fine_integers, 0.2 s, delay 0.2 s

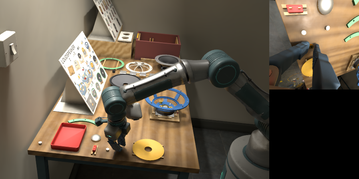R 566 338 28, -1 -29 -96, 0 -96 29, 16. Base. Camera 185 1121 762, 35 -80 -49, -90 -44 8
56613,33754,2759,28437,29,-140,1613,0,0,0

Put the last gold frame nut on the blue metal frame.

56457,33342,1272,28504,136,-81,1614,25,-13,0
